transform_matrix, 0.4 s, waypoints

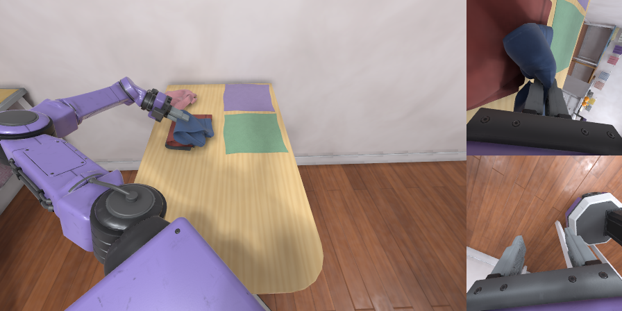R 430 -332 911, 0 1 -100, -100 1 0, 66. L 385 602 902, 58 -57 -59, 42 -41 81, 10. Base. Head 45 50. Camera 104 55 1383, 45 45 -77, 71 -71 0
right matrix: -0.012 -1.000 0.001 0.430 -1.000 0.012 0.008 -0.332 -0.008 -0.001 -1.000 0.911; gripper: 0.066
left matrix: 0.700 0.420 0.577 0.385 0.714 -0.409 -0.569 0.602 -0.003 0.810 -0.586 0.902; gripper: 0.010
base: 0.000 0.000 0.000
head: 0.786 0.873

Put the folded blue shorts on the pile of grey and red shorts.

right matrix: -0.012 -1.000 0.001 0.431 -1.000 0.012 0.008 -0.332 -0.008 -0.001 -1.000 0.911
left matrix: 0.699 0.422 0.578 0.381 0.715 -0.409 -0.567 0.624 -0.003 0.809 -0.587 0.889; gripper: 0.005
head: 0.785 0.873
